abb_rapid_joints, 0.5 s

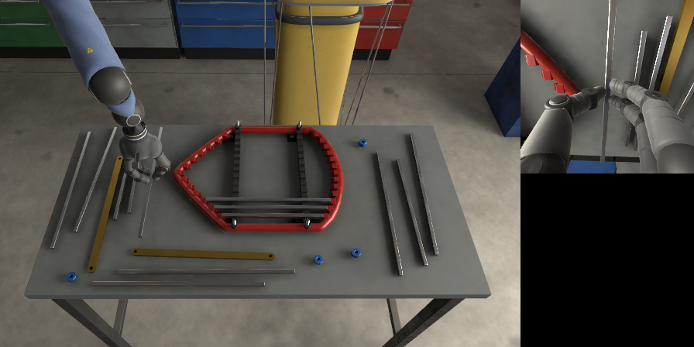R joints 88 71 -123 107 -56 -11 -147, 569 -551 908, 1 0 -100, 0 -100 0, 4, tips 0 -13 176, 15 13 177, -15 13 178. Torso joints 929. Base. Camera 1266 -232 1881, -59 1 -81, -1 100 1
MoveAbsJ [87.8,71.5,-122.7,107.3,-56.3,-10.9,-147.1], vmax, fine, tool0;
g_MoveTo 3.6;
Set_thumb [0.0,-13.4,175.5];
Set_index [15.2,12.7,177.5];
Set_middle [-15.2,12.7,177.7];
Set_torso [929.0];
Set_base [0.0,0.0,0.0];

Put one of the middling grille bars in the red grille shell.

MoveAbsJ [90.3,69.9,-119.1,113.3,-61.9,-10.4,-123.3], vmax, fine, tool0;
g_MoveTo 0.0;
Set_thumb [0.0,12.9,161.1];
Set_index [15.2,-8.1,167.8];
Set_middle [-15.2,-9.9,167.0];
Set_torso [927.5];
Set_base [0.1,0.0,0.0];
